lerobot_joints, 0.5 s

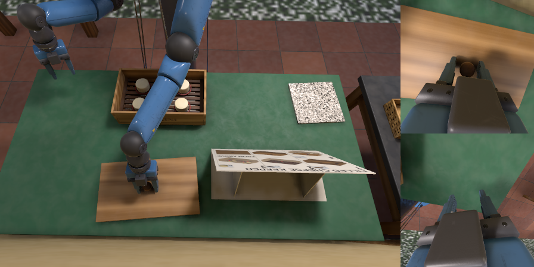R joints 15 -9 127 0 -108 -60, 384 -301 133, 17 -5 -98, 69 -71 15, 56. L joints -10 34 47 -14 -61 35, 698 148 33, 38 14 -91, 34 -94 0, 50. Torso joints 738. Base. Camera 779 359 847, -38 -10 -92, -27 96 1
{"right_j1.pos": 15.5, "right_j2.pos": -9.1, "right_j3.pos": 126.9, "right_j4.pos": -0.2, "right_j5.pos": -107.7, "right_j6.pos": -60.0, "right_grip.pos": 60, "left_j1.pos": -10.5, "left_j2.pos": 34.0, "left_j3.pos": 47.1, "left_j4.pos": -13.7, "left_j5.pos": -60.7, "left_j6.pos": 35.0, "left_grip.pos": 54, "t1.pos": 738.2, "forward.pos": 0.0, "left.pos": 0.0, "turn_left.pos": 0.0}

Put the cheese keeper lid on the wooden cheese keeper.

{"right_j1.pos": 15.4, "right_j2.pos": -9.0, "right_j3.pos": 126.8, "right_j4.pos": -0.2, "right_j5.pos": -107.8, "right_j6.pos": -59.9, "right_grip.pos": 60, "left_j1.pos": -10.5, "left_j2.pos": 34.1, "left_j3.pos": 46.5, "left_j4.pos": -13.8, "left_j5.pos": -60.2, "left_j6.pos": 35.2, "left_grip.pos": 0, "t1.pos": 738.0, "forward.pos": 0.0, "left.pos": 0.1, "turn_left.pos": 0.0}
